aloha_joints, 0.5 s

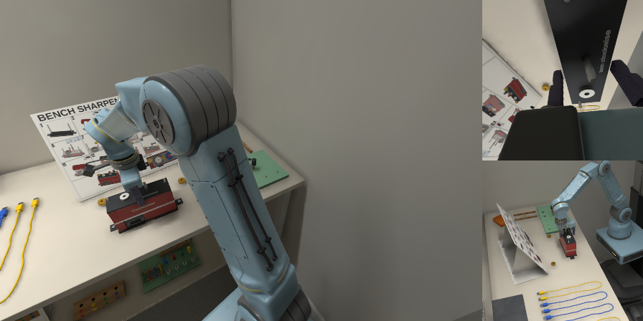R joints -5 21 9 100 -23 69 96, 528 96 103, 0 0 -100, -98 18 0, 66. Torso joints 351. Base. Camera 6 130 549, 59 -50 -64, -64 -76 0
[-0.081, 0.365, 0.157, 1.748, -0.393, 1.211, 1.673, 0.91, 0.351, 0.000, 0.000, 0.000]

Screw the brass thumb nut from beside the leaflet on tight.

[-0.122, 0.484, 0.244, 1.436, -0.540, 1.457, 1.252, 0.42, 0.351, 0.000, 0.000, 0.000]
